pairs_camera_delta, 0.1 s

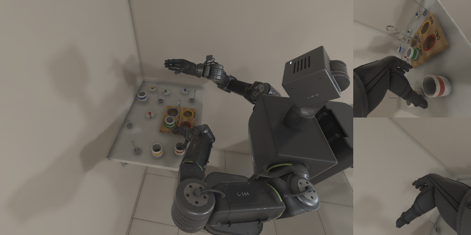R -23 -226 742, -88 30 -37, -47 -66 59, 81, tips 13 -10 103, 18 89 104, 3 90 105, -11 90 102, -24 88 86. L 19 112 824, -40 65 65, 31 76 -57, 81, tips 12 8 104, 17 -87 105, 3 -87 106, -11 -87 103, -23 -86 87. Camera 804, 1 -64 -77

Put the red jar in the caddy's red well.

R: position x=+0 y=+0 z=+0 rotation rx=+0.0 ry=+0.0 rz=+0.1 | L: position x=+3 y=+15 z=+5 rotation rx=-1.4 ry=+0.5 rz=+2.4 thumb thumb_x=+0 thumb_y=+0 thumb_z=+0 index index_x=+0 index_y=+0 index_z=+0 middle middle_x=+0 middle_y=+0 middle_z=+0 ring ring_x=+0 ring_y=+0 ring_z=+0 little little_x=+0 little_y=+0 little_z=+0
